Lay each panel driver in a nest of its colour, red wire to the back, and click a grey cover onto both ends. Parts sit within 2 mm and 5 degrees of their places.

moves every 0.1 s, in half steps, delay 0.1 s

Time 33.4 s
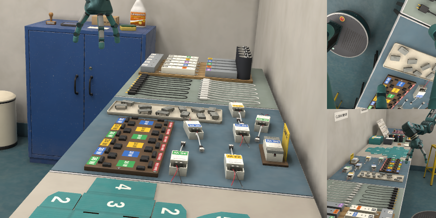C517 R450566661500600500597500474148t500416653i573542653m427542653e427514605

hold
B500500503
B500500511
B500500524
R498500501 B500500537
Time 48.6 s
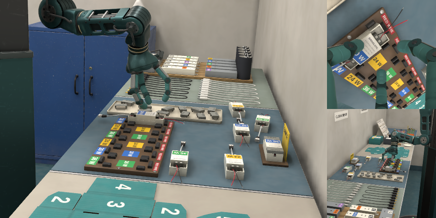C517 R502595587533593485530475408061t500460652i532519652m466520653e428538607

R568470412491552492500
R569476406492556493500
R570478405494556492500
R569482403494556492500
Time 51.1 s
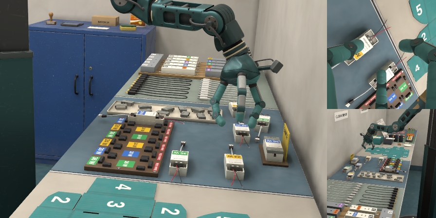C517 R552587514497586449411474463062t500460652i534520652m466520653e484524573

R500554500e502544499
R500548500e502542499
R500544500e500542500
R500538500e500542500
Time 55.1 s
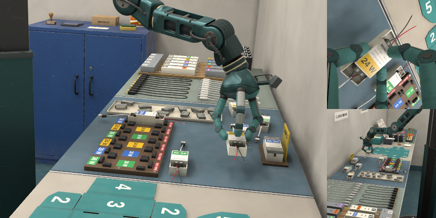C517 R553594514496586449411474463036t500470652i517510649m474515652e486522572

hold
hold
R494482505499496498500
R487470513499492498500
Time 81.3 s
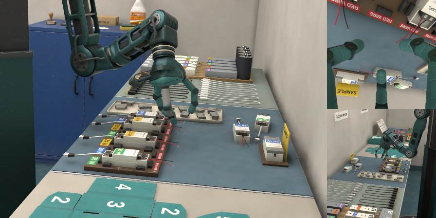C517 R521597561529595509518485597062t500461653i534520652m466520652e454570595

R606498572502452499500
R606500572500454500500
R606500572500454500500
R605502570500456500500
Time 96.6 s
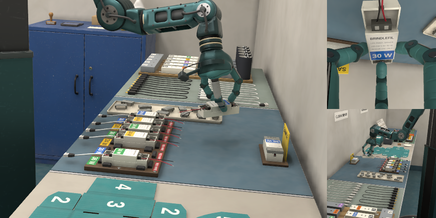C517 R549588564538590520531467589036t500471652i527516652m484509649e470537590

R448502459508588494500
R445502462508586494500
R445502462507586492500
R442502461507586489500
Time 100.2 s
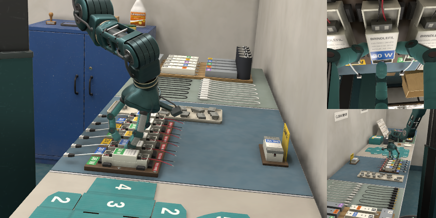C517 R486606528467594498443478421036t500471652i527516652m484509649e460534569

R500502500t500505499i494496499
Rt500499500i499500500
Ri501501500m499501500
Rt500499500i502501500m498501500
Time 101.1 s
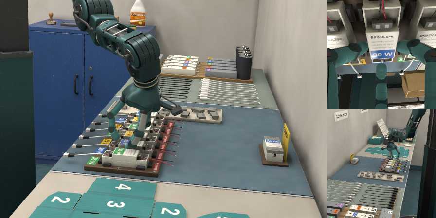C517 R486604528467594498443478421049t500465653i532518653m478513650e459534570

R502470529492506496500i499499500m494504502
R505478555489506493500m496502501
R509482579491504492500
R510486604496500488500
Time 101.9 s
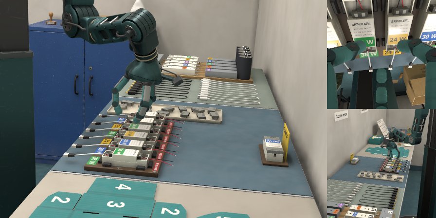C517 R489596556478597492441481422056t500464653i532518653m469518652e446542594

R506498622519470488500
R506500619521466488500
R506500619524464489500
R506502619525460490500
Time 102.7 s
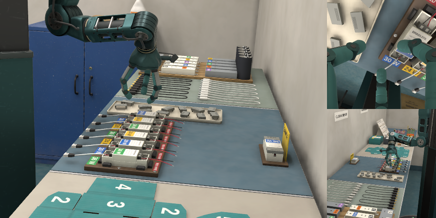C517 R492597609492598517489516402056t500464653i532518653m469518652e433543604

R507520606528460491500
R508524592525466490500
R506528573521472494500
R505532549515482496500
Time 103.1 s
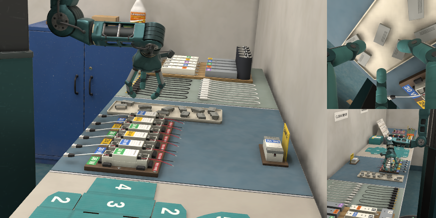C517 R493601629492595531517532407056t500464653i532518653m469518652e437543602

R505532529509490498500
R504520512504496499500
hold
R500500500
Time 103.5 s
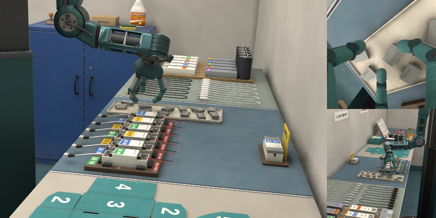C517 R494606635490593536523537410056t500464653i532518653m469518652e439543602

hold
R500502500
R499512498500496500500
R499522498500494500500
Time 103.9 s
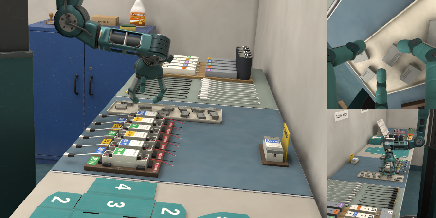C517 R494606635490593536524537410056t500464653i532518653m469518652e440543602

R500524500500494500500
R500520500t500503500i497498500m502499500
R500512500t500506500i495497500m504498500
R500506500
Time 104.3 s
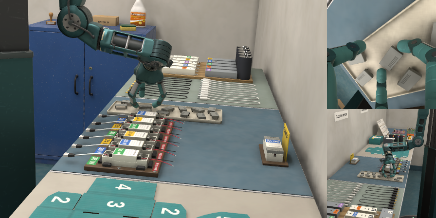C517 R493611635489593536527537411054t500465653i531518653m469518652e442543602

R500502500t500505500i495497500m504498500
Rm504498500
Rt500502499i497498499m502499499
Rt500505498i493496497m506496498
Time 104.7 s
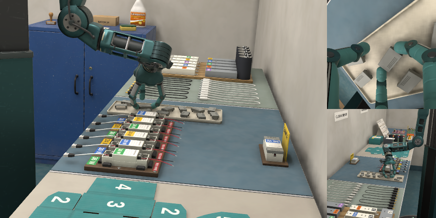C517 R493611635489593536527537411045t500471653i527516653m472516653e442543602

hold
hold
hold
R500484500502500499500
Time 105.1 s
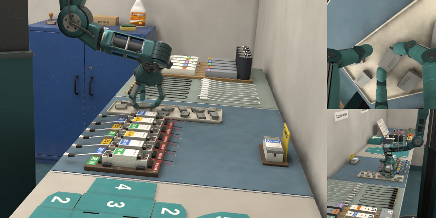C517 R493611635489593536527537411041t500475651i526515652m472516652e442543602

R499468496500502497500
R498456478500512497500
R495454458502524499500
R493458432501538502500
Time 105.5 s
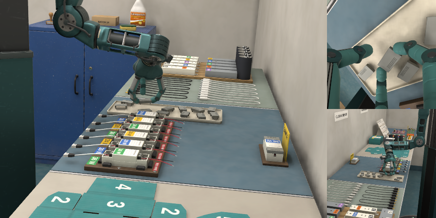C517 R493605632493593537522537410041t500476651i526515652m472516652e439543602

R492466415498548504500
R492474405496554505500
R491482401495556506500
R493486397495560506500
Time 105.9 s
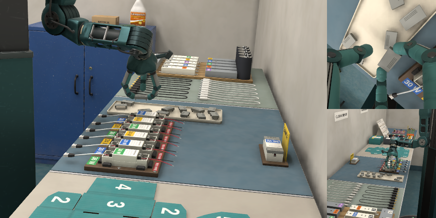C517 R492597612504593537485537408041t500476651i526515652m472516652e430543607

R492490395493560508500
R492492392492562506500
R491494391494562505500
R490496386494564502500
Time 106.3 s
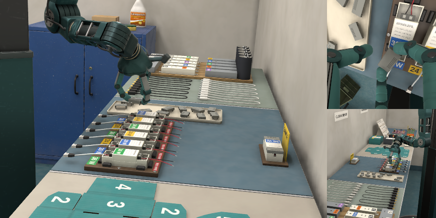C517 R490595590515594530447533422041t500476651i526515652m472516652e431542612

R490498383494564502500
R488500380493564501500
R487502379494562499500
R485504380496562495500
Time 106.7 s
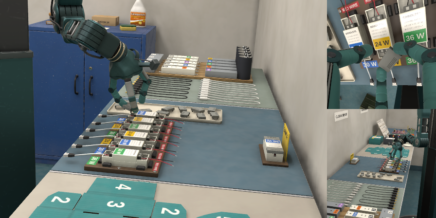C517 R488595567526595518418531452041t500476651i526515652m472516652e436543610

R487506379496560495500
R485510380498558494500
R485512383497556492500
R484516398498548494500
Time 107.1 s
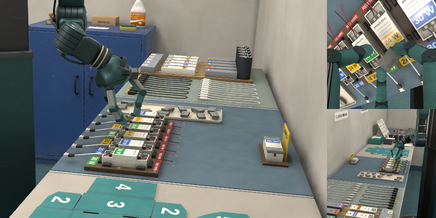C517 R485596545534594506408535483041t500476651i526515652m472516652e438543605

R488520416499540496500
R492522441500530497500
R495524461500520500500
R498516481
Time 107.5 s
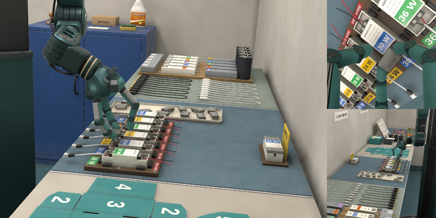C517 R483601529537593497408538509041t500476651i526515652m472516652e439543597

R499506493498504501500
hold
R500500503500500500500
R501500502
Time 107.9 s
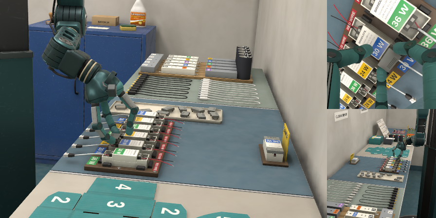C517 R482602528537593496408537510041t500476651i526515652m472516652e439543597

hold
hold
R502504499500502500500
R503510498500504500500
R502512499t500497501i497498499m504498499
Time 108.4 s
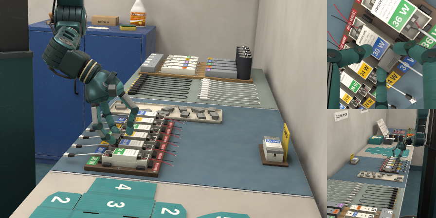C517 R483602528537593496408537511041t500476651i526515652m472516652e439543597

R502512499t500492502i502501500m499500500
R499510498t500489501i506503500m497502500
R500508500t500491501i506503500m496502500
Rm496502500
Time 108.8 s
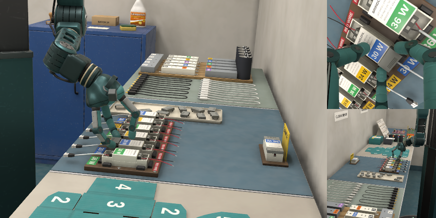C517 R483605527537593496408537512048t500469652i528516652m471517652e439543596

Rm498501500
Rt500499500
hold
R500498500
R500488500
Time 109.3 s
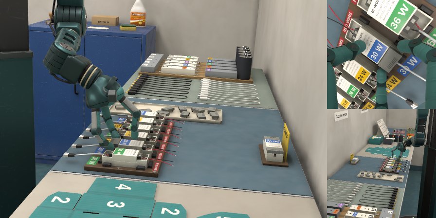C517 R483605527537593496408537512057t500464652i532519652m468519652e439543596

R502476503498498501500
R511468514496490501500
R525466529491478502500
R542470548487462503500
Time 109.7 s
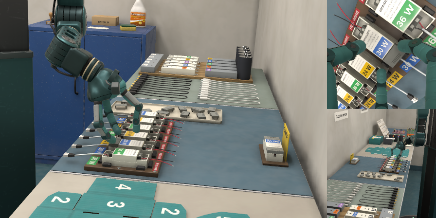C517 R484600529537593495407537507057t500464652i532519652m468519652e439543598

R559478566486450505500
R571484579486440505500
R577486582485436504500
R576490585485432504500
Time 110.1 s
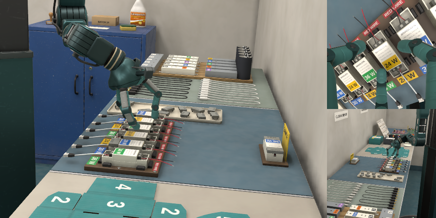C517 R497596543534594499410532470057t500464652i532519652m468519652e439543600

R575494586484432502500
R576496588486432501500
R574496589486434501500
R574498589484434499500
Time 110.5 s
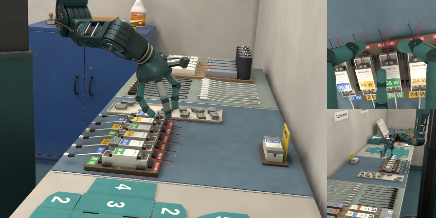C517 R512595561531595503434524429057t500464652i532519652m468519652e441543599

R574500589484434499500
R574502592486436498500
R572504593485436497500
R571508594483436498500
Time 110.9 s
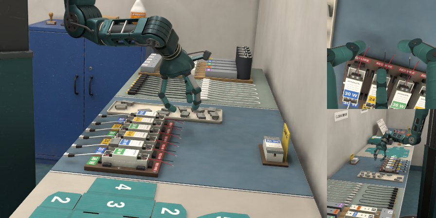C517 R529595581529596506478512403057t500464652i532519652m468519652e451542595

R569508596483438498500
R571510597483440498500
R568514597482440496500
R566520595480442498500
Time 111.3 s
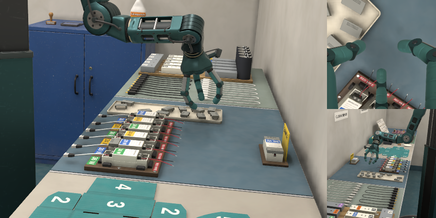C517 R543597601528596505521499402057t500464652i532519652m468519652e467538596

R560526590482446499500
R551528575484456499500
R536530556489466499500
R520530532493480501500
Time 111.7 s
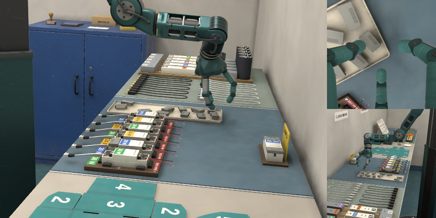C517 R553602615527596503549489414057t500464652i532519652m468519652e480533600

R509524515497490502500
R504514505
R501504502500498500500
hold
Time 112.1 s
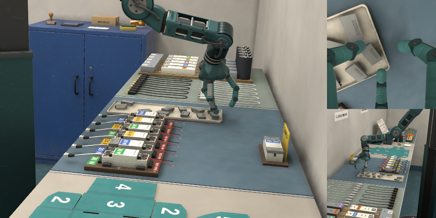C517 R555606619526597502556487418057t500464652i532519652m468519652e487528602

hold
R494508495
R491516492500498500500
R494520492
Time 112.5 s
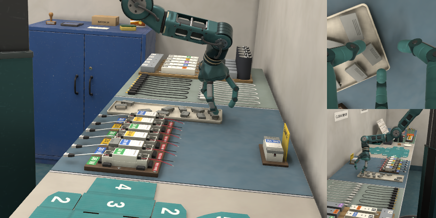C517 R554608618525597502556487418057t500464652i532519652m468519652e487529602

R499516496
R501510494
R501506492
R502504496
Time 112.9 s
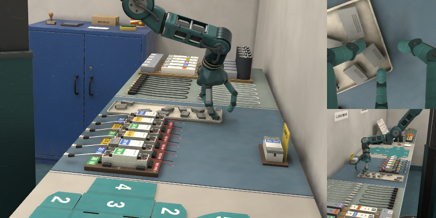C517 R554610617526597502557487419057t500464652i532519652m468519652e488528601

R500506503t500503500i498499500m502499500
R499506506t500505500i496498500m504498500
R500506503t500505500
Rt500505500i496498500m504498500
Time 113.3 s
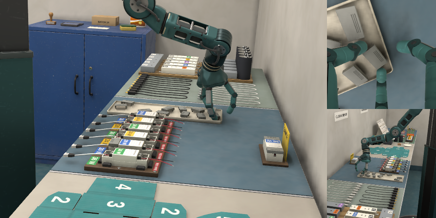C517 R554612617526597502556487419051t500467652i530517652m470517652e488527602

Rt500504500i496498500m504498500
Rt500499500i496498500m499500500
Rt500503499i497498499m504498499
Rt500506498i495497498m507496497
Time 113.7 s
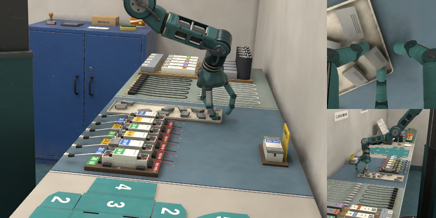C517 R554612617526597502556487419046t500469653i526515652m471517653e489527602

hold
R500498503i496498499m508496498
R501488502t500506498
R500476500502498499500
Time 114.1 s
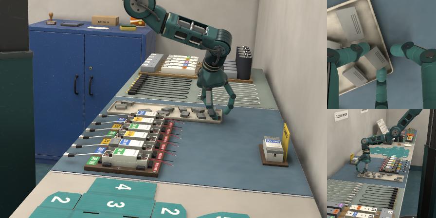C517 R554611617526597502557487419040t500470652i521512650m473516652e488527602

R494466495501492494500
R483462488497482490500
R468462475494466482500
R452464461490450475500
